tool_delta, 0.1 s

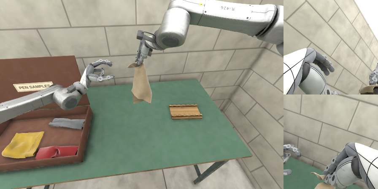R -11 277 509, -36 93 12, -12 -18 98, 0, tips 17 41 135, 26 53 136, 6 52 136, -11 47 60. L -154 334 525, 95 6 32, 25 46 -85, 49, tips 13 -18 134, 26 -83 135, 7 -84 135, -11 -43 71. Base. Camera 1510, 0 69 72, 100 0 0

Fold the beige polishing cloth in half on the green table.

R500500500t502521492i497490496m499491495r500500500 L535507526490513514501t500500500r500500500 B500500500
